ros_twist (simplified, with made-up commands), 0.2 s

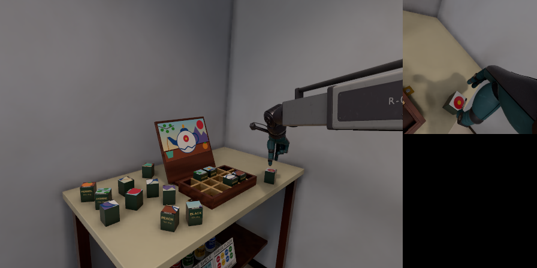R 761 -207 89, 0 1 -100, 62 -78 -1, 65, tips 15 7 122, 24 88 123, 7 87 123, -9 31 78, -18 32 70. Base. Camera 58 418 390, 90 -38 -22, -38 -92 4

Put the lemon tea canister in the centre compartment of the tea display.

twist: {linear: {x: 0.000, y: -0.005, z: -0.037}, angular: {x: 0.00, y: 0.00, z: -0.06}}
gripper: {position: 0.065}
thumb: {thumb_x: 0.000, thumb_y: 0.000, thumb_z: 0.000}
index: {index_x: 0.000, index_y: 0.000, index_z: 0.000}
middle: {middle_x: 0.000, middle_y: 0.000, middle_z: 0.000}
ring: {ring_x: 0.000, ring_y: 0.000, ring_z: 0.000}
little: {little_x: 0.000, little_y: 0.000, little_z: 0.000}
cmd_vel: {linear: {x: 0.000, y: 0.000}, angular: {z: 0.00}}
